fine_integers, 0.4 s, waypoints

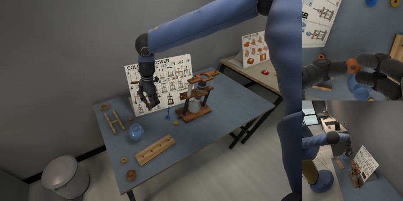R 714 -101 193, 0 0 -100, -85 -53 0, 11, tips 0 -19 158, 15 15 160, -15 15 160. Base. Head -10 43. Camera 139 -19 773, 72 -13 -69, -18 -98 0
71401,-10099,19318,27488,-15209,39,1116,0,-1891,15787,1517,1468,15981,-1517,1482,15980,0,0,0,-1779,7522

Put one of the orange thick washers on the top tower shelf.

72497,-16099,28853,27440,-15171,-41,0,0,-1599,15698,1517,1196,15866,-1517,1095,15796,1,1,3,-1779,7522
